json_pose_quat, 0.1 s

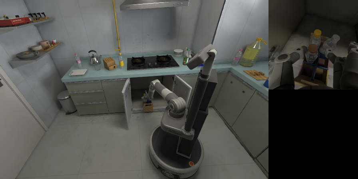R 604 -591 302, 50 -59 -64, -74 -67 4, 39, tips 0 -32 175, 30 113 166, 0 30 178, -30 113 166. Base. Camera 18 868 1605, 38 -71 -59, -90 -44 -6
{"arm": {"position": [0.604, -0.591, 0.302], "rotation": [0.190, 0.830, -0.360, 0.381], "gripper": 0.039, "thumb": [0.000, -0.032, 0.175], "index": [0.030, 0.113, 0.166], "middle": [0.000, 0.030, 0.178], "ring": [-0.030, 0.113, 0.166]}, "base": [0.000, 0.000, 0.000]}

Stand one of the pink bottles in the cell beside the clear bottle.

{"arm": {"position": [0.604, -0.591, 0.303], "gripper": 0.040, "thumb": [0.000, -0.033, 0.175], "index": [0.030, 0.123, 0.158], "middle": [0.000, 0.031, 0.178], "ring": [-0.030, 0.123, 0.157]}}
